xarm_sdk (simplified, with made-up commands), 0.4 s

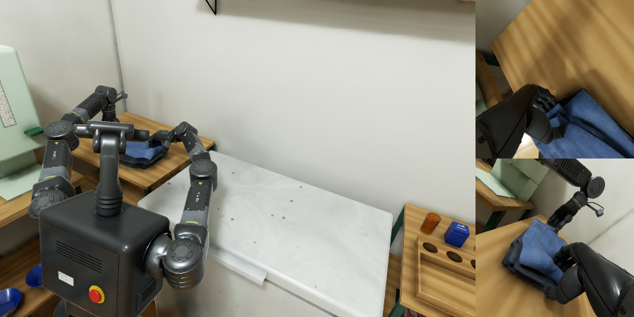R 628 260 910, 10 37 -92, 5 92 38, 49, tips 15 15 124, 21 80 125, 4 79 125, -12 75 122, -28 77 110. L 616 470 926, -6 -57 -82, -6 -82 57, 43, tips 15 -18 124, 21 -75 125, 4 -76 125, -13 -76 122, -28 -78 110. Base. Camera -296 -479 1577, 80 29 -52, 38 -92 7
right.set_servo_cartesian([628.0, 260.5, 910.5, 157.7, 4.1, 175.1])
right.set_gripper_position(436)
right.move_thumb(14.8, 15.1, 124.0)
right.move_index(21.3, 79.6, 125.1)
right.move_middle(3.9, 79.2, 125.0)
right.move_ring(-12.5, 75.2, 121.5)
right.move_little(-27.7, 77.3, 109.5)
left.set_servo_cartesian([616.1, 469.6, 926.3, 144.9, 0.8, -5.1])
left.set_gripper_position(379)
left.move_thumb(14.6, -17.8, 124.3)
left.move_index(21.0, -75.5, 125.4)
left.move_middle(3.7, -75.8, 125.2)
left.move_ring(-12.6, -75.9, 121.5)
left.move_little(-28.0, -77.8, 109.6)
base.move(0.0, 0.0, 0.0)

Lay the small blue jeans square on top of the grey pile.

right.set_servo_cartesian([627.9, 256.4, 911.7, 158.8, 4.0, 175.1])
right.set_gripper_position(453)
right.move_thumb(14.9, 14.4, 124.0)
right.move_index(20.9, 80.3, 125.1)
right.move_middle(3.9, 79.1, 126.0)
right.move_ring(-12.5, 80.1, 121.3)
right.move_little(-27.8, 82.2, 109.6)
left.set_servo_cartesian([616.5, 473.6, 928.9, 144.1, 1.1, -5.1])
left.set_gripper_position(473)
left.move_thumb(14.6, -12.7, 124.3)
left.move_index(21.0, -81.6, 125.4)
left.move_middle(3.7, -81.7, 125.2)
left.move_ring(-12.6, -81.6, 121.5)
left.move_little(-27.0, -83.4, 109.6)
base.move(0.0, -0.1, 0.0)
